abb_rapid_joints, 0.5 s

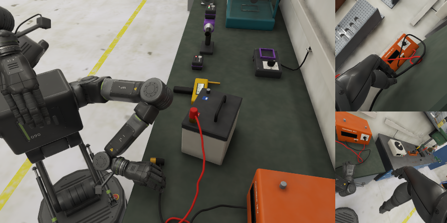R joints 150 7 -71 72 -81 114 -110, 369 26 1301, 0 0 -100, 100 0 0, 96, tips 15 -12 123, 21 106 124, 4 106 125, -13 107 122, -28 104 102. L joints -62 147 47 125 21 -115 121, 533 272 925, 53 55 -64, -61 -28 -74, 2, tips 15 -33 126, 22 -51 126, 3 -50 125, -13 -47 122, -28 -49 109. Torso joints 196. Camera 960 50 1731, -63 38 -68, 53 85 -1
T_ROB_R: MoveAbsJ [150.3,6.7,-71.4,72.2,-80.9,113.6,-110.1], vmax, fine, tool0;
T_ROB_R: g_MoveTo 96.0;
T_ROB_R: Set_thumb [14.9,-12.0,123.1];
T_ROB_R: Set_index [21.1,105.6,124.2];
T_ROB_R: Set_middle [3.9,106.3,125.3];
T_ROB_R: Set_ring [-12.6,106.7,121.6];
T_ROB_R: Set_little [-28.2,104.4,102.2];
T_ROB_L: MoveAbsJ [-61.6,146.8,46.8,124.8,20.9,-114.7,121.2], vmax, fine, tool0;
T_ROB_L: g_MoveTo 2.5;
T_ROB_L: Set_thumb [15.1,-33.1,125.9];
T_ROB_L: Set_index [21.6,-50.7,125.8];
T_ROB_L: Set_middle [3.3,-50.5,125.5];
T_ROB_L: Set_ring [-12.8,-47.2,121.5];
T_ROB_L: Set_little [-28.0,-49.1,109.4];
Set_torso [195.8];

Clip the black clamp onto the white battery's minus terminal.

T_ROB_R: MoveAbsJ [150.3,6.7,-71.3,72.3,-80.9,113.6,-110.0], vmax, fine, tool0;
T_ROB_L: MoveAbsJ [-61.5,146.8,46.7,124.7,20.8,-114.5,121.3], vmax, fine, tool0;
T_ROB_L: g_MoveTo 0.0;
T_ROB_L: Set_thumb [16.8,-55.9,117.8];
T_ROB_L: Set_index [20.1,-40.3,122.1];
T_ROB_L: Set_middle [4.1,-45.7,122.9];
T_ROB_L: Set_ring [-12.5,-47.6,121.8];
T_ROB_L: Set_little [-27.8,-49.5,109.4];
